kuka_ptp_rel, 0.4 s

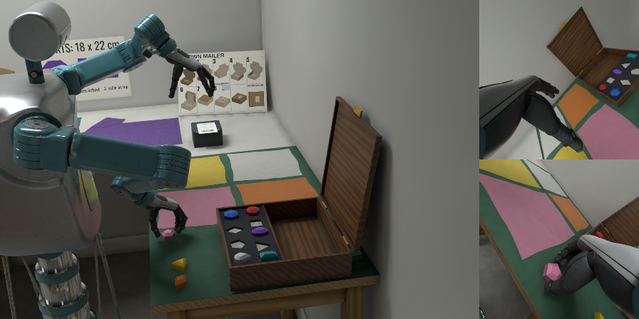R joints 83 14 -126 122 21 -80 117, 334 -25 27, 0 0 -100, 97 23 0, 46, tips 15 17 125, 21 77 126, 4 77 125. L joints 99 37 -62 115 73 -98 58, 460 119 395, 0 0 -100, -97 24 0, 96, tips 15 12 123, 21 -106 124, 4 -106 125. Torso joints 370. Base. Camera 233 -1500 899, 20 89 -41, 97 -24 -5

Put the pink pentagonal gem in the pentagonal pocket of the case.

R: PTP_REL {A1 -0.88, A2 -0.14, A3 -0.36, A4 -0.94, A5 -0.82, A6 0.36, A7 0.03}
